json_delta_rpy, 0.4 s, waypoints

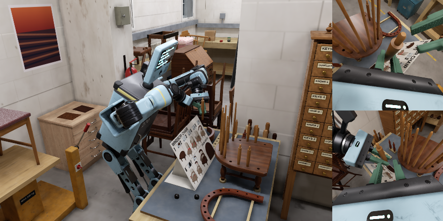R 445 -31 1187, 48 67 -57, 81 -59 -1, 30. L 469 19 1128, 44 -62 -65, -81 -58 -1, 16. Base. Camera 890 -1379 1755, -40 83 -39, 91 42 -2

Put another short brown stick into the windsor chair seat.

{"right": {"position": {"x": -0.1, "y": 0.1, "z": 0.4}}, "left": {"position": {"x": -2.6, "y": -21.4, "z": 0.1}, "rotation": {"roll": 0.0, "pitch": -0.1, "yaw": -1.6}, "grip": 0.00}, "base": {"forward": -0.1, "left": -0.1, "turn_left": 0.0}}
